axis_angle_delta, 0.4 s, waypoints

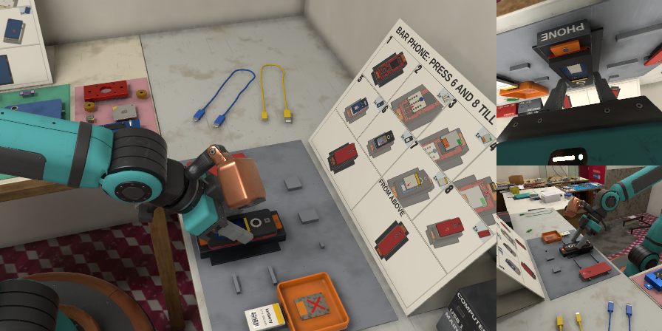R 442 -182 42, 61 -24 -76, 36 93 0, 51. Camera 155 -583 649, 44 57 -69, 80 -60 1

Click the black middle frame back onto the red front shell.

position: 0.0 0.0 -0.3; rotation: 0.48 0.88 -0.01 0.5; gripper: 6.5
